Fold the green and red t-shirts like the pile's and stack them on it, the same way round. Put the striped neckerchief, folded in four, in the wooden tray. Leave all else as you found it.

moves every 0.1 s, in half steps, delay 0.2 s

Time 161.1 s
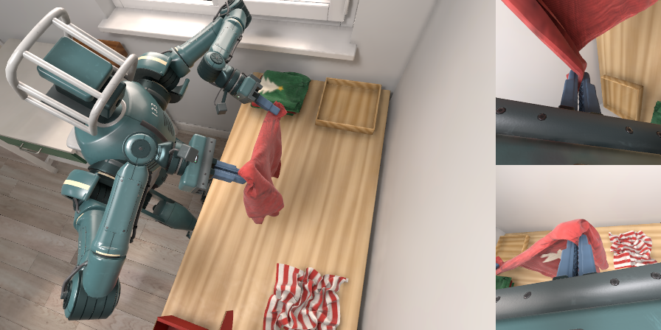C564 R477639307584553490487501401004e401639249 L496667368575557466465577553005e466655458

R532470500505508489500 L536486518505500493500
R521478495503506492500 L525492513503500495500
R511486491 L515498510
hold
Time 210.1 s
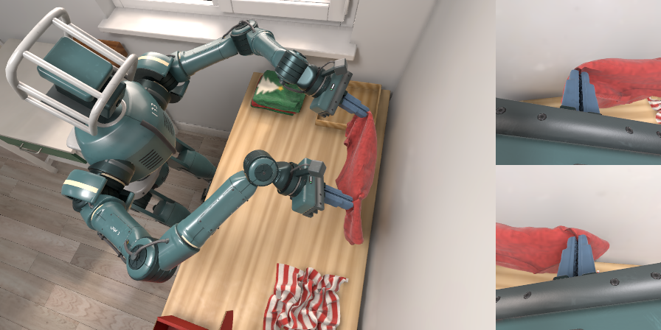C564 R530656294583552479489478403003e425649265 L548656350579553468451523416002e476656431

R437556520505500511500e477510470 L436556519502500514500
R436554521506500512500e478508472 L435554520502500514500
R435552523505500513500e482508477 L435554520504502515500
R435554523505498513500 L433554519504502515500
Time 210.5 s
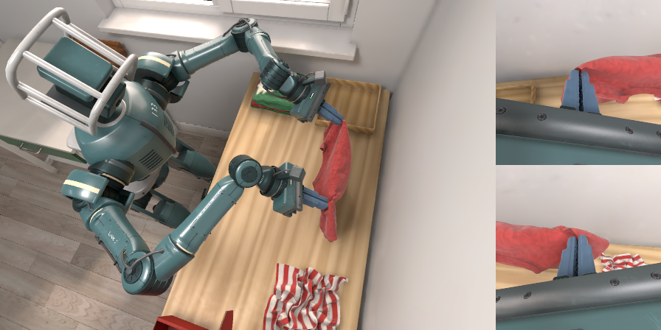C564 R518669299578559482492481402003e421652259 L535668354573561469449520417002e475660440

R434554522505498513500 L433554519502500514500
R434554522505498513500 L436554519502500514500
R438554523505498513500 L436554519504502515500
R439556521504498515500 L437554520506502516500
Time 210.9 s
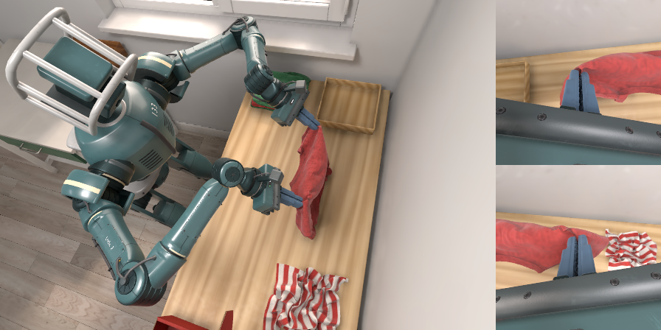C564 R504680304573567485495484401003e417655254 L520680359567568470446517417002e473664447

R438556523506498516500 L436554519504504515500
R439556521506498516500 L436556519503504517500
R439554521506496516500e489512488 L436556519505504518500
R439556521506496516500 L437556520505502518500e490512522
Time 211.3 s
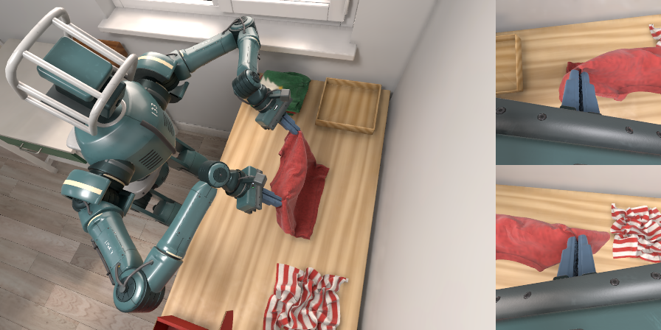C564 R490692309566575489498487401003e415659251 L507691363559576472443514419002e471668452

R439556521506496516500 L437556520505502518500e489508519
R441560522506496516500 L439558518503504517500
R444562522506496516500 L440560517504504515500
R446562518507496515500 L443560516504504515500
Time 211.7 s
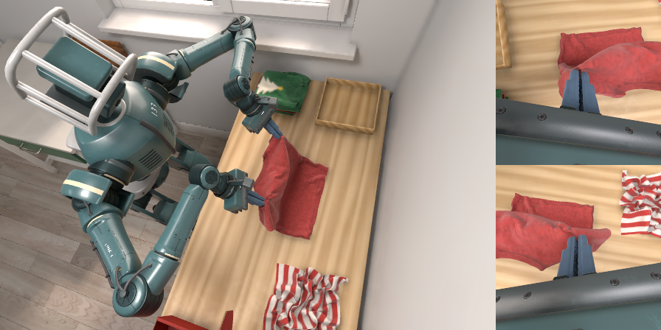C564 R477704313557582494502492400003e413662249 L493703368548583473440509421002e469671457

R446564518507496515500 L444560517503504517500
R446566518507496515500 L444564517503504517500
R447566519507496515500 L445566516503504517500
R449566518507494515500 L445566516503504517500
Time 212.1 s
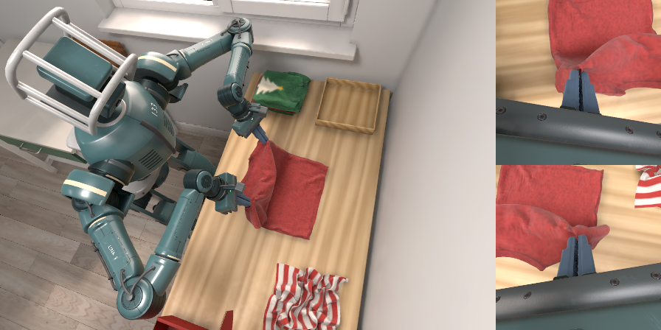C564 R465718318547588500505497400003e413668248 L481716371537589474437504423002e466676461

R449568518507494515500e496532499 L445566516503504517500
R447568519506496516500e498530499 L444564517504504515500
R447568519504496515500e500536503 L444566517504506515500
R454570517504496515500e499540504 L453568516504504515500
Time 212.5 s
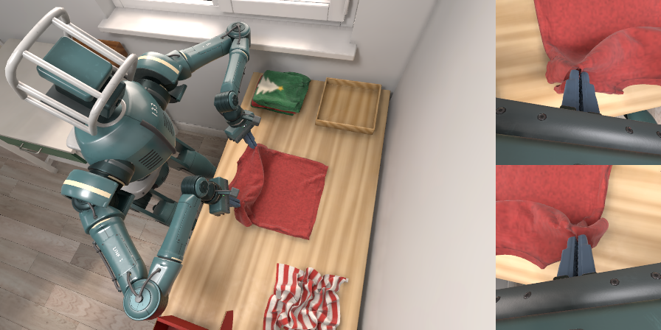C564 R454732322538593506509502400003e412676247 L469730375526593476435498424002e464682464

R464572514505496513500e497540505 L463570511504504515500
R478568507503498509500 L478566507505502511500
R491560503503498507500 L488560504503502507500
R496546502 L494546501501500506500
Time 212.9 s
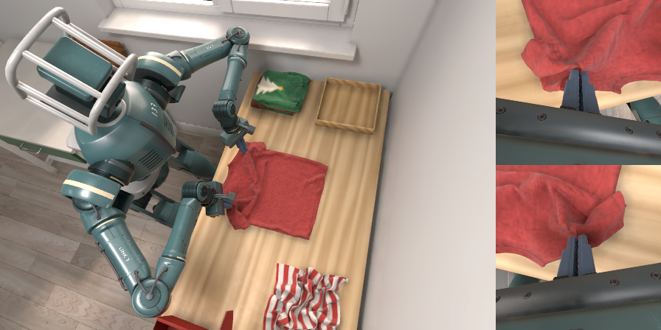C564 R444747325527596510511507401003e412684248 L459745378515596478433494426002e461688465

R497532500500500503500 L497532500
R500516500 L500516500
hold
hold
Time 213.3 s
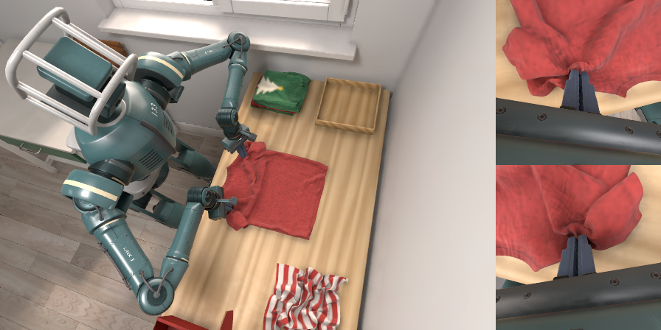C564 R443757326524597511511508401003e411690249 L457755379511597480433492426002e460693465

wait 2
L500500500
R498500499500500503500 L499500502
R496498499 L499500504502500504500
R490496500503498507500 L498500506501502508500
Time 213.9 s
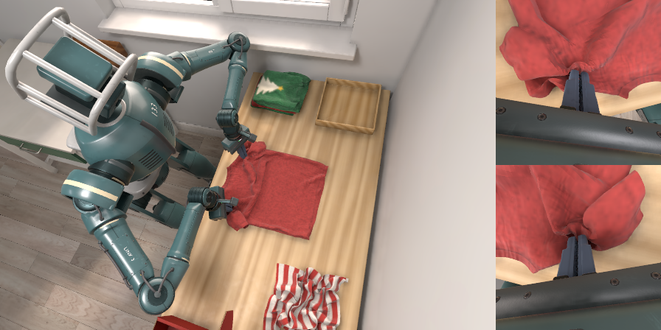C564 R443758326523597511511508401003e411690249 L457756379511597479433492427002e460693465

R484496501503498509500 L494500508502502511500e500488503
R482496502504498512500 L492502511504500512500
R479498505505498513500 L489504512505500513500
R479500505506500516500 L486504510504502515500
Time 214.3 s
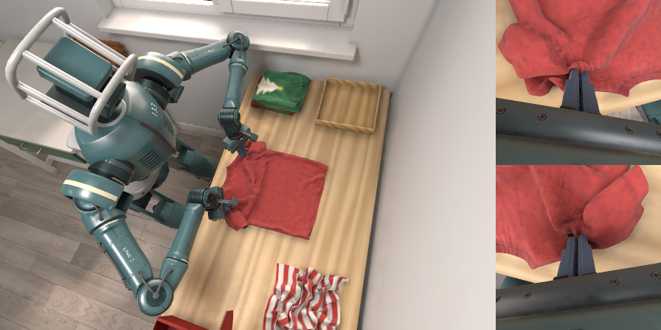C564 R441757326519597512511510401003e410689249 L457756380506598480432490427002e460692465

R478502507506498516500 L484504506506502516500
R481504506506498516500 L484504506506500516500
R484506506505498513500e502498501 L484504506504500515500
R487504505505500511500e503496502 L485504504502502511500
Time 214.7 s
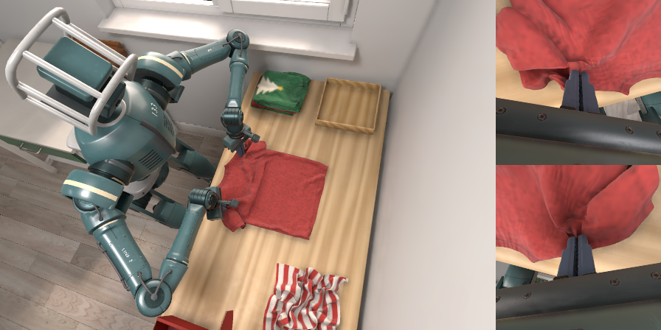C564 R436757327508598516511515402003e410689248 L454757382495599484433485427002e460691465

R489504505501500508500 L489504502501502508500
R493504503501500506500
hold
hold
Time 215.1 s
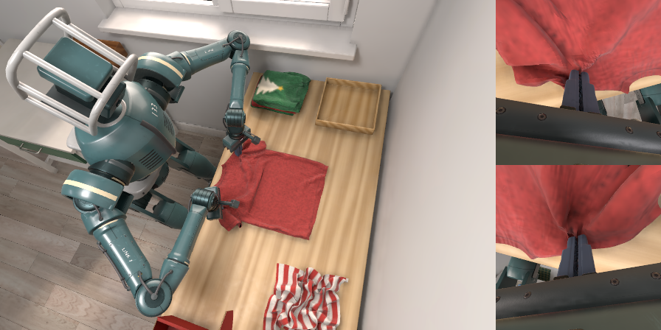C564 R433758328500598519510519402003e410689248 L451758383487598487434481427002e460692465

hold
hold
R494502501502498504500 L494502501500500503500
R490504500503498507500 L491502503501500506500
R489504502503500507500 L489502505501500508500
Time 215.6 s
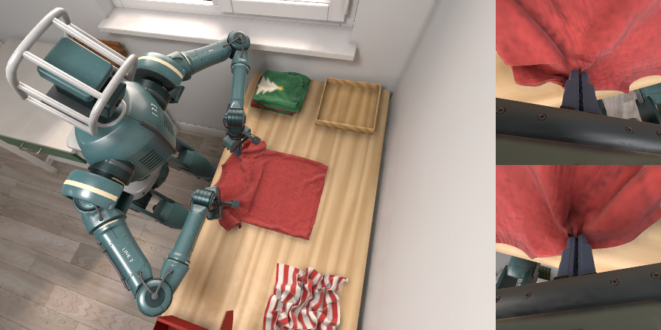C564 R433758328499598520510520402003e410689248 L451758383486598487434481427002e460692465

R489504502501500506510 L491502506503500507510
R493504500501500506506 L495500504502500504507
R495502497500498503511 L499500504502500501511
L502498504500500500500
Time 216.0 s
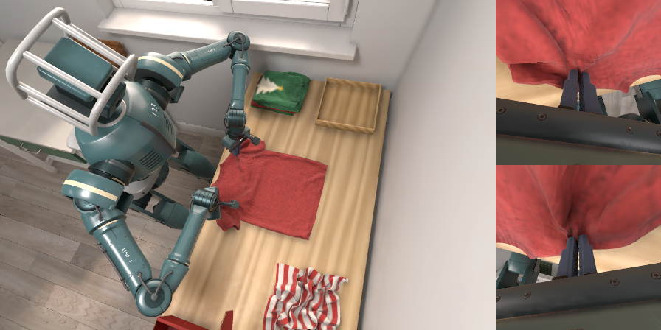C564 R431758329495598521510521403009e410689248 L449758384482598489435479427009e460692465

R498500496500500500516 L502498504500500500514
L500500503
R501498496500500500503 L502498504500500500503
R505486496498502496500 L504488501498502496500
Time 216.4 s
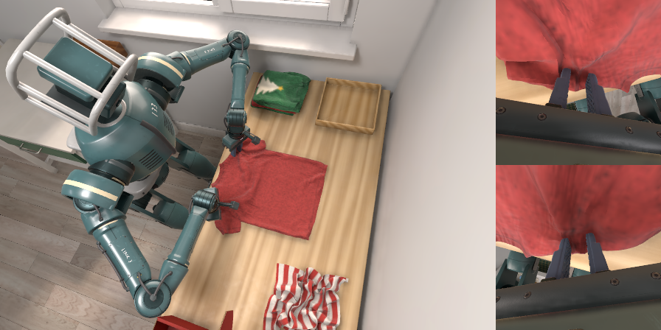C564 R431758328494598521510522403023e409689248 L449758385481598489435479427024e460692465

R513474495496506492504 L508472496497502493504
R523458494494508488500 L510458490496502488500
R533448491490510486504 L512450486496502485503
R541448487490512483500 L512452479494502484500
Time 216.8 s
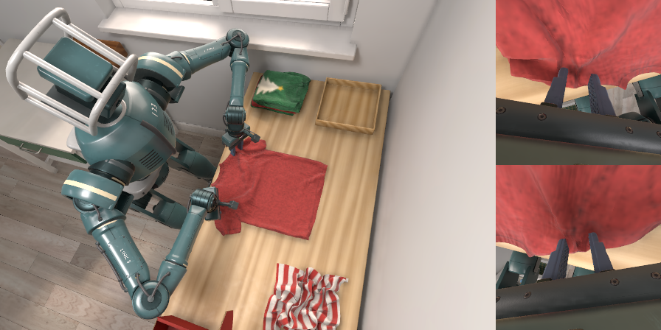C564 R432754327498598519508519402030e409688247 L450754384485598488434480428031e460690466

R549456483490514483500 L512458476494504484500e515482481
R556466478489512485500 L510466468495504487500
R563472476489512488500 L506474463496502488500
R568476469491512489500 L505478455496502488500
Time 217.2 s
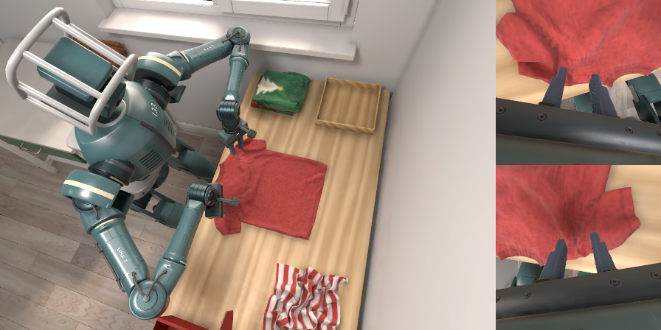C564 R441744324511599511501511401034e411682247 L452744380496599484430486430034e462687465

R571478464492510487500e504474501 L502480448495504487500
R575480462492510487500e504480501 L498482443494504488500
R575482462491510489500e510484507 L496484439494502488500
R575486462491512489500 L497488434495502489500
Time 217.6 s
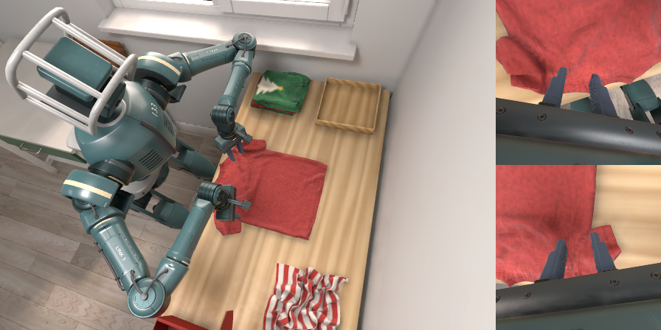C564 R456739317520598503494505400034e413677248 L453739370505598480427490432034e468686455

R578486462492512487500 L494490432496504488500
R576490465492510487500 L492492431495504487500e523498421
R573492468491510489500 L491494433494504488500
R571496471494510488500 L491498433495504489500
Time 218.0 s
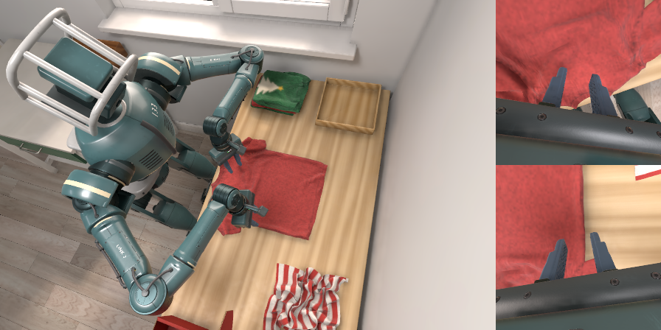C564 R473736308528596495485499401034e415675250 L451737356513596477425494434034e474688440

R569500478496510488500 L491500433496504492500
R565506480498508489500 L490502430496506492500
R564512481498508489500 L489506429495508494500
R565518484499508487500 L485510426496508495500
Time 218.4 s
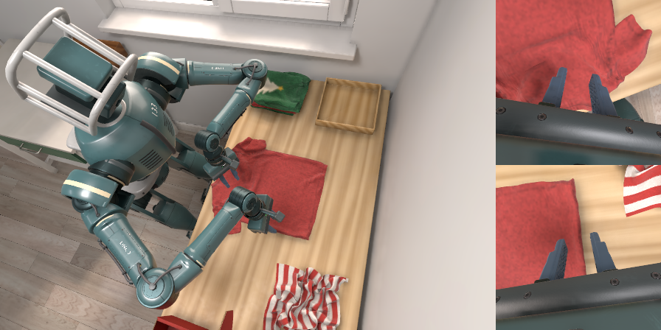C564 R488736303535593489478497403034e419675253 L449736341519594473423497436034e477688423

R565522487501506488500 L485512424496508495500
R563526490501506488500 L484514421496508495500
R560528491501508488500 L484516421496508495500
R553530493500506490500e519512525 L484516428496508495500
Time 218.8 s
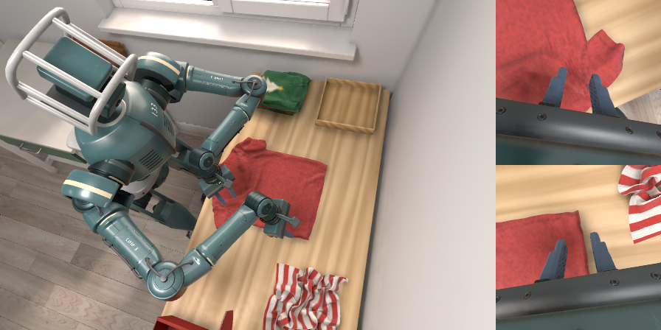C564 R502740299542590486473498404034e423678257 L446738325521593469419498441034e475690408

R544528496500504490500e517512524 L486514439496506495500e483500447
R533520498500504493500 L490510454
R520514499501504496500 L493508468497502498500
R510506500 L496506485498502499500
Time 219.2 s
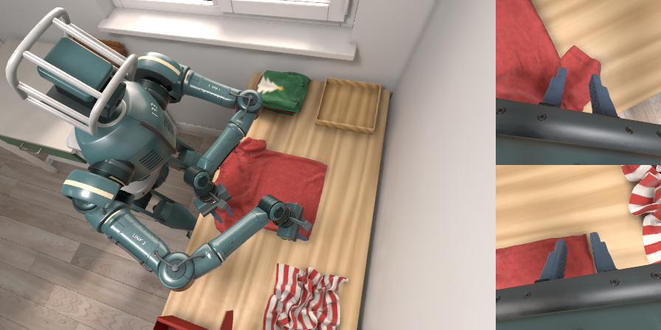C564 R512746298547587484468500405034e427682263 L443741310522591466417500445034e472692394

hold
hold
R500500500
hold
R500500500500496500500 L500500500500502500500
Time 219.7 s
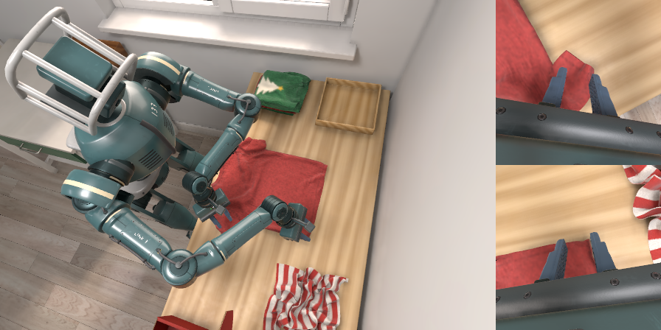C564 R514747297548586484467501406034e428683265 L442742308523591465416500446034e470692390

R499502502499490502500 L501502498
R497502500499484502500 L501504498500504500500
R497502500499478502500 L500506497500504500500
R497504500498476503500 L500506497502506501500
R497504500498474503500 L500506497502506501500
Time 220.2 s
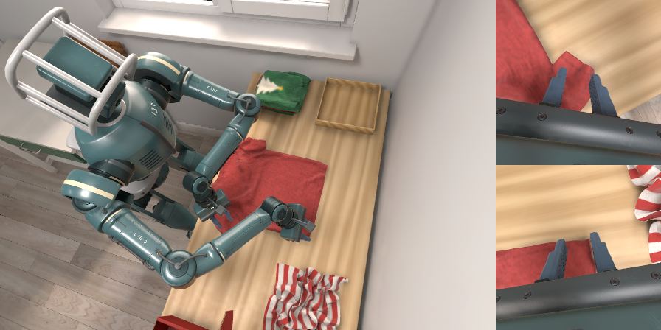C564 R514747298549586487474500404034e428683264 L442743307522591465415500447034e470692391

R497504500498472503500 L502506497500506500500
R494504501499472504500 L502506497500506500500
R496504502499472504500 L501506496502506501500
R497504500498472503500 L500506497502506501500
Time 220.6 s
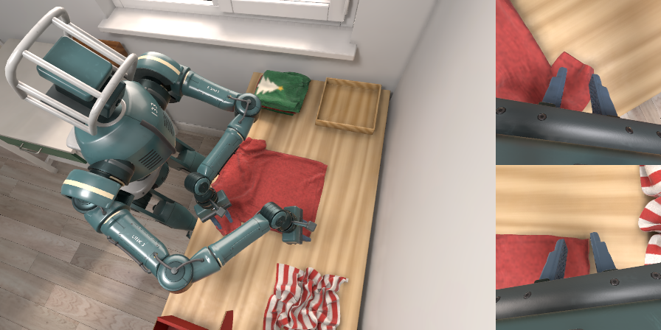C564 R514748298549587495493498400034e426683261 L442744307520591465413500451034e470692391

R496504499498472503500 L500506497500508500500
R496504502499472504500 L501506498500508500500
R496504502499472504500 L500506497500506500500
R496504502498472503500 L500506497502506501500
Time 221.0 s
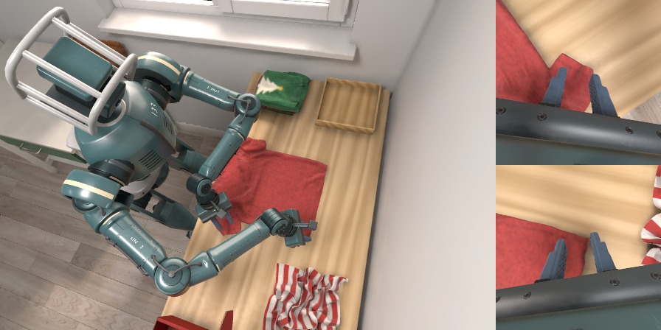C564 R513749298547588504513497401034e424683260 L442745306518592464411500455034e470692391

R494504501498472503500 L501506496502506501500
R496504502498472503500 L502506497500506500500
R497504500499472504500 L502506497500506500500
R496504502499470504500 L502506497500506500500
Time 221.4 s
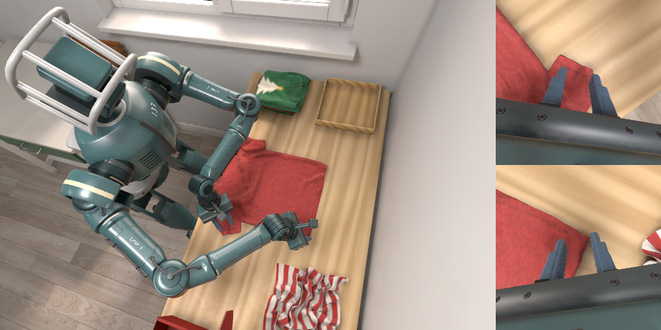C564 R512749298543590512534496406034e424683259 L442747305516592464409500459034e470693391

R496504502498470503500 L500506497502506501500
R496504502498472503500 L500506497502506501500
R496504502498472503500 L500506497500508500500
R496504502498472503500 L501506496500508500500
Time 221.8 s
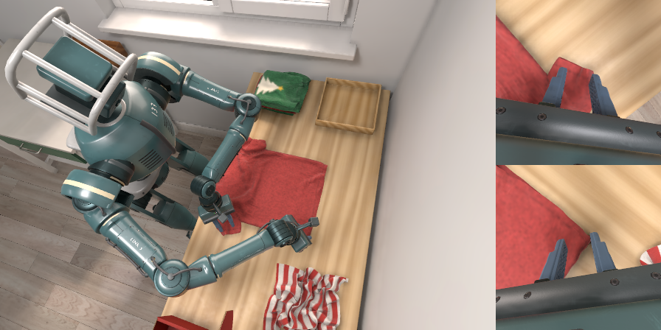C564 R511750299537591519553496415034e424685259 L442748305514592464407500464034e470693391

R494504501499472504500 L502506497500506500500
R496504499499472504500 L501506496500506500500
R496504502498472503500 L500506497502506501500
R496504502498472503500 L500506497502506501500
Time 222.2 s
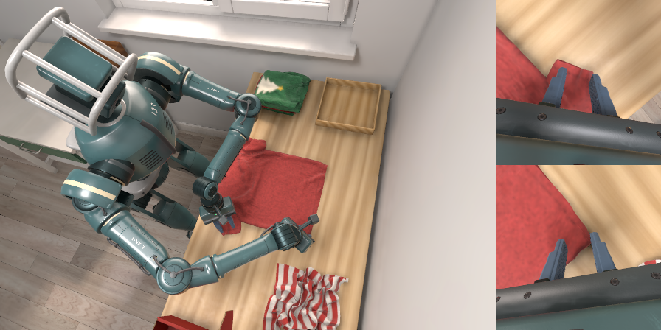C564 R510751299530592525569497428034e425686261 L443749304512592463405500469034e470693391

R496504502498472503500 L500506497500506500500
R496504499498472503500 L501506496500506500500
R496502502498472503500 L502506497502506501500
R496502502499472504500 L501506498502506501500
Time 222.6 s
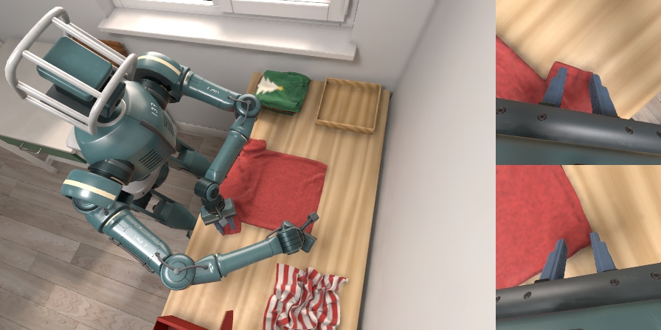C564 R510752299522593529583498444034e426687264 L442750303510592463404500473034e470694391

R496504502499476504500 L500504497500506500500
R497504500499480502500 L500504497500506500500
R497502500499486502500 L501504498
R498502499499490502500 L500502500500502500500
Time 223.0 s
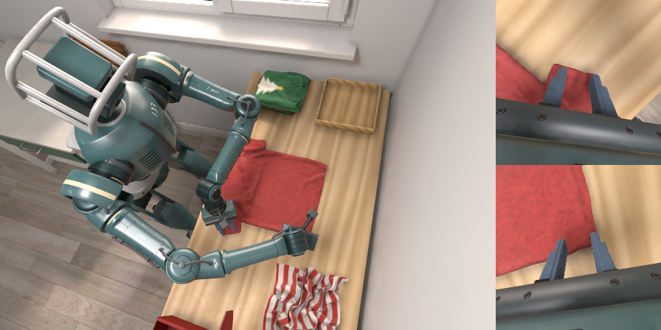C564 R509752300514594532592500462034e429688267 L443752302508593463403500477034e470694391

R500500500
L500500500
hold
hold
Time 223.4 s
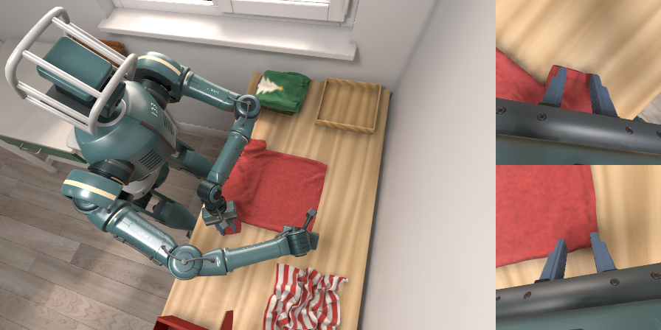C564 R508753299510594532595500469034e430688269 L443752302508593463402500479034e470694391

R500506500 L500506500
R498516499 L499514502
R497524498 L499522502
R497524498 L500524503
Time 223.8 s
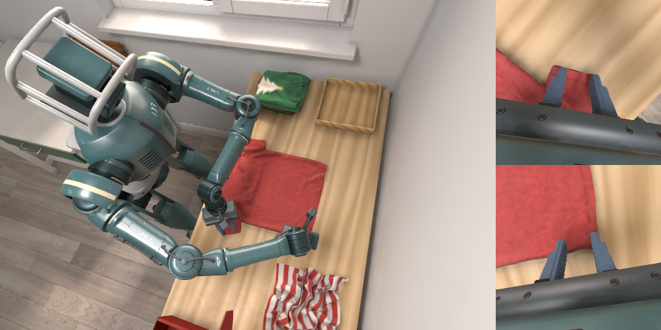C564 R509754300511594532595500469034e430688269 L443753302508593463402500479034e470694391

R498520499 L500520503
R500514500 L500514500
R500510500 L500510500
R500508500 L500508500
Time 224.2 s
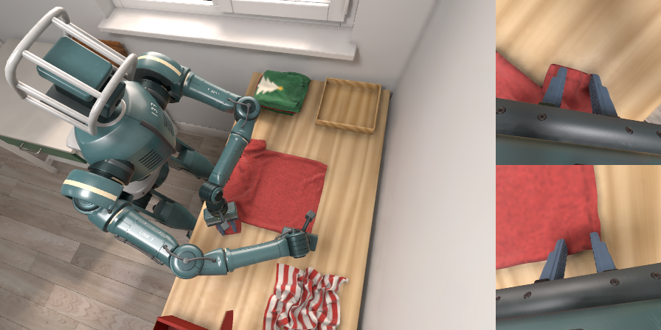C564 R508758299510594532595500469034e430690270 L443757303508593463402500479034e469696392

R500510500 L500506500
L502506501
L502508501
hold
hold
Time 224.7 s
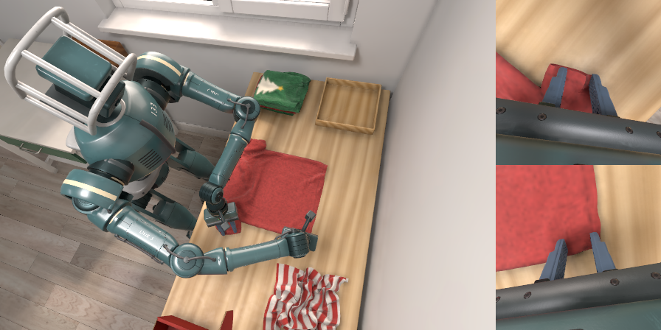C564 R508759299511594532595500469034e430691271 L442758303508592463402500479034e469697392

hold
R498508499500498500496 L502506501503500500497
hold
L503508500
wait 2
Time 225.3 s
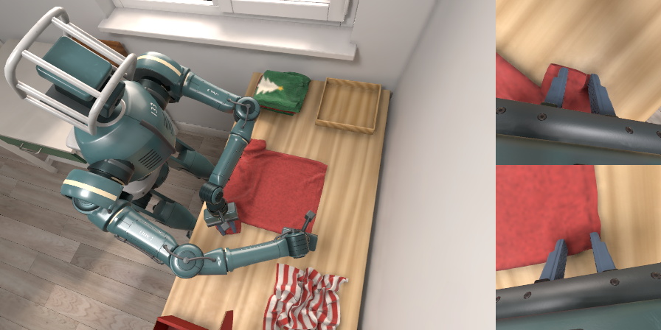C564 R508759299511594532595499470034e430691270 L442758303507593463402500479031e469697392

R500510500
hold
L503506500
R498510499500500503497 L503506500500500500497
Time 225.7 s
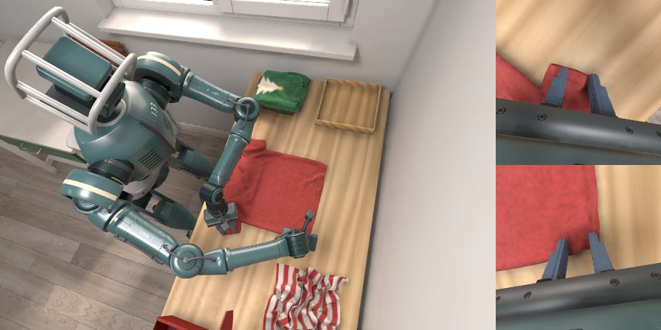C564 R508759299511594532595499470030e430691270 L442758303507593463402500479031e469697391

R498508499500500503508 L503506500500500500496
hold
R498510499500502500500 L503508502
R498510499500502500497
